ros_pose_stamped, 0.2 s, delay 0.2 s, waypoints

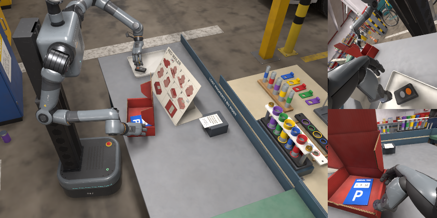R 396 -282 90, 0 64 -77, 99 -10 -9, 56, tips 17 10 124, 27 83 125, 6 83 125, -16 84 121. L 430 303 106, 19 -8 -98, 27 96 -3, 58, tips 17 -9 124, 27 -84 125, 6 -84 124, -16 -85 121. Base. Camera 460 -1392 1353, 6 70 -71, 100 -9 0
right_pose: {position: {x: 0.3962, y: -0.2824, z: 0.0899}, orientation: {x: -0.709, y: -0.618, z: -0.222, w: 0.257}}
right_gripper: {position: 0.0562}
right_thumb: {thumb_x: 0.0167, thumb_y: 0.0104, thumb_z: 0.1235}
right_index: {index_x: 0.0268, index_y: 0.0827, index_z: 0.1248}
right_middle: {middle_x: 0.0056, middle_y: 0.0835, middle_z: 0.1247}
right_ring: {ring_x: -0.0159, ring_y: 0.0836, ring_z: 0.1209}
left_pose: {position: {x: 0.4301, y: 0.3034, z: 0.1062}, orientation: {x: 0.136, y: 0.985, z: -0.028, w: 0.102}}
left_gripper: {position: 0.0584}
left_thumb: {thumb_x: 0.0170, thumb_y: -0.0091, thumb_z: 0.1239}
left_index: {index_x: 0.0269, index_y: -0.0840, index_z: 0.1248}
left_middle: {middle_x: 0.0056, middle_y: -0.0841, middle_z: 0.1245}
left_ring: {ring_x: -0.0160, ring_y: -0.0846, ring_z: 0.1211}
base: {forward: 0.0000, left: 0.0000, turn_left: 0.000}

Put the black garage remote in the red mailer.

right_pose: {position: {x: 0.3957, y: -0.2836, z: 0.0849}, orientation: {x: -0.708, y: -0.621, z: -0.221, w: 0.254}}
right_gripper: {position: 0.0555}
right_thumb: {thumb_x: 0.0099, thumb_y: 0.0117, thumb_z: 0.1231}
right_index: {index_x: 0.0269, index_y: 0.0828, index_z: 0.1249}
right_middle: {middle_x: 0.0056, middle_y: 0.0835, middle_z: 0.1244}
right_ring: {ring_x: -0.0161, ring_y: 0.0834, ring_z: 0.1208}
left_pose: {position: {x: 0.4380, y: 0.3358, z: 0.0992}, orientation: {x: 0.174, y: 0.979, z: -0.032, w: 0.101}}
left_gripper: {position: 0.0579}
left_thumb: {thumb_x: 0.0167, thumb_y: -0.0080, thumb_z: 0.1239}
left_index: {index_x: 0.0270, index_y: -0.0841, index_z: 0.1248}
left_middle: {middle_x: 0.0056, middle_y: -0.0839, middle_z: 0.1244}
left_ring: {ring_x: -0.0162, ring_y: -0.0843, ring_z: 0.1211}
base: {forward: 0.0001, left: 0.0000, turn_left: 0.001}
